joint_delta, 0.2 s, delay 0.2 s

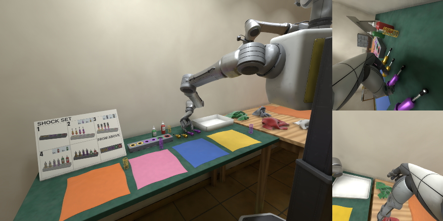R joints 106 40 -65 98 -104 95 -101, 562 31 498, 0 0 -100, 100 0 0, 104, tips 9 -10 133, 25 112 135, 7 113 135, -11 113 131. L joints 62 45 -93 66 95 -107 133, 531 413 35, -58 -25 -77, 40 -92 0, 21, tips 14 -25 134, 17 -77 135, 7 -47 80, -11 -44 71. Torso joints 793. Base. Camera -537 626 482, 97 -4 -25, -6 -100 -6

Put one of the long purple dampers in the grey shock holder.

R501500500499501500499500 L497481481469501520487501t500499500i499500500m500500500r500500500 T499
